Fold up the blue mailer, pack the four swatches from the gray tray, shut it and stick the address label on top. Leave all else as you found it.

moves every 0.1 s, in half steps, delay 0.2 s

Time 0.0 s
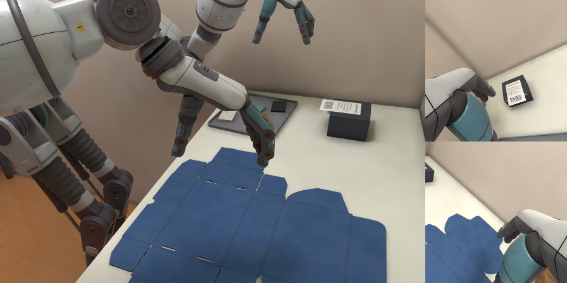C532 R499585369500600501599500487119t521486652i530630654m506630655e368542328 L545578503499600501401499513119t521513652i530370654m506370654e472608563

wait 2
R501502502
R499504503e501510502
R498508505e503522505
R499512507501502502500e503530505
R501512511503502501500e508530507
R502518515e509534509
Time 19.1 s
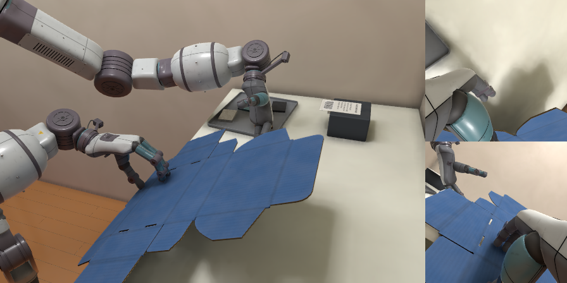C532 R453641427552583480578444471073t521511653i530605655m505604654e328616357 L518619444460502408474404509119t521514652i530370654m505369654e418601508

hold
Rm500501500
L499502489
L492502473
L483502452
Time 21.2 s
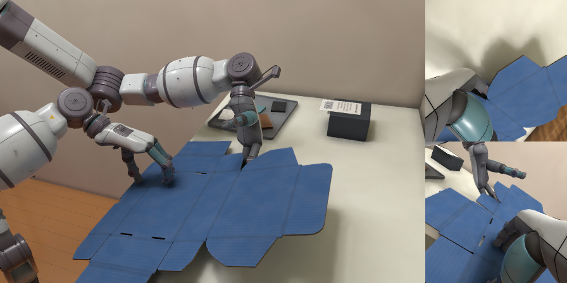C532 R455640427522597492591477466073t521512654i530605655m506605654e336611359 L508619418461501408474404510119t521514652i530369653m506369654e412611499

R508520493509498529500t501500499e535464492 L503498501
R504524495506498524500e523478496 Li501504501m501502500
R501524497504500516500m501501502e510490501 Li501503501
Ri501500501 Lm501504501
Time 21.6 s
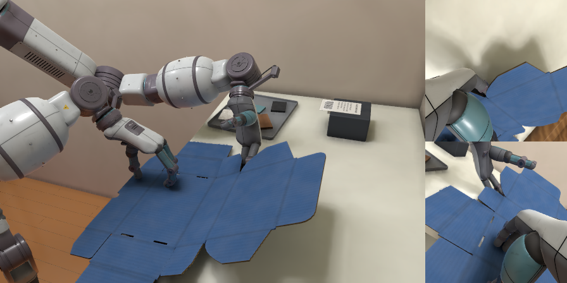C532 R456639427505600499594495465074t521511654i529604654m505605654e345602356 L507619418461501408475404510119t521514652i529369653m506368654e411611499

Li500502501m501505501
Rm501501502
R495528498t500497500i501504500m501504501 L502500499m500505501
R489526501t500494500i501508500m501509501e503496494 Li501503501
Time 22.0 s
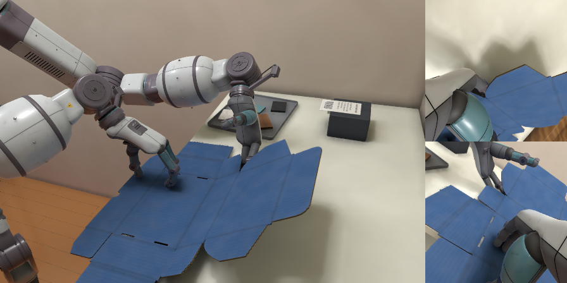C532 R456639427501600500594499466073t522511653i530604655m506605654e347600356 L507618418461501408475404510119t521514652i530370653m506367654e411611499

R486528503502500508500t500491500i501513500m501514501e503494489 L498498501500502496500m500505501
R483528502500500504500t500489500i500516499m501517501 L493494504498506488500
R480532502499500498500t500488501i500516499m501519501 L485492506494512481500
R479536503495500491500t500488500i500515498m501520500 L478490510491516475500
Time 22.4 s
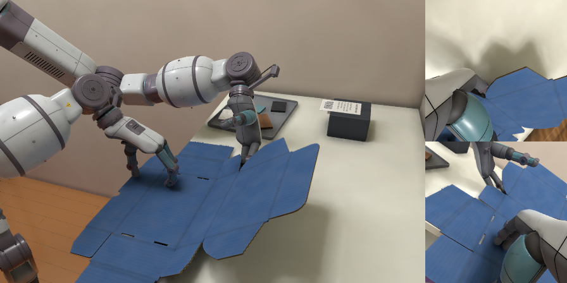C532 R455639427502600500594498465086t522506653i530611655m506612654e347599354 L507618418460501408473404510119t521514652i530371654m506369654e411611500

R479540503493500483500t500489499i500507500m500520500 L474488510491518471500m499505500
R480546502492500477500t500492498m500521499 L472490511490518469500
R487546501491498475500e448546506 L470494512490518469500i500501500m498505500
R493542499491498475500m499505500e440556520 L471496514488518470500i500500499m497504500
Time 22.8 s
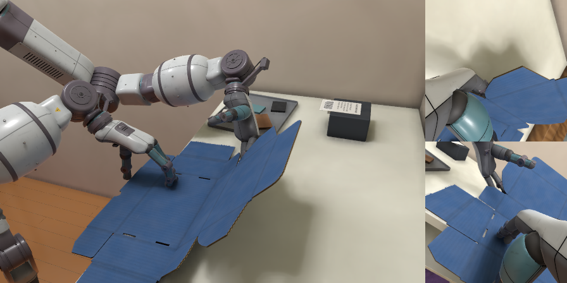C532 R451641429512599495593487466116t521492653i530630653m507627653e342603352 L503616420453503412460410518119t521514652i530371654m507369655e408612502

R495540498490500474500i500498501m499494502e438554525 L470498516488520470500
R496540497489502472500m499488502e442550527 L470502516489520472500i500499499
R500540496488502470500i500495502m500488501e443546529 L473504517490522474500i500499500
R502540495488500470500i500494502m500489501e445544533 L475508516491524475500i500499501m498506501
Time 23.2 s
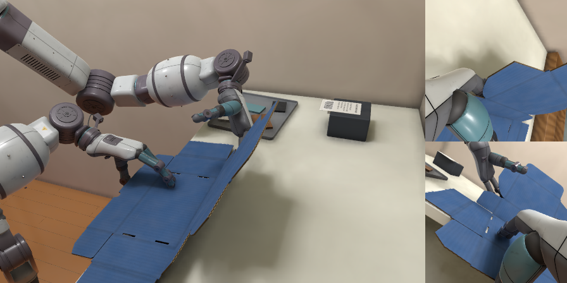C532 R449648429538591486586459469119t521486652i530633652m506643653e331613355 L496614423442510419441426533119t521514652i530372653m507369654e403615503

R503538494488500470500m500489501e449538535 L477506517491526475500i500499501
R505540493488502470500i500494502m500490501e454534537 L479508516491528475500m498507501
R506538494489502472500i500494502m500490501e462530539 L482510517489528476500m499507502
R506536494491500475500e467524539 L484512516489526476500m500508502
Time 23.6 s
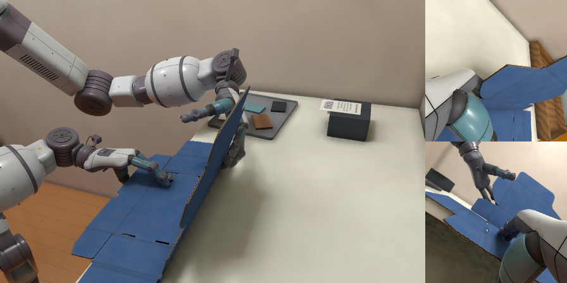C532 R450652429558579479574438473119t521486652i530632653m506635653e319622361 L491615427434516427435440546119t521514652i530370653m505368654e401615504

R506530494494500485500m499490502e477516529 L484512516489526476500
Ri500493502e491508516 L482512517489528476500
Rm500490502 L482516517492528477500m501506501e515480526
Rm500489501 L484516516492528477500e516474532
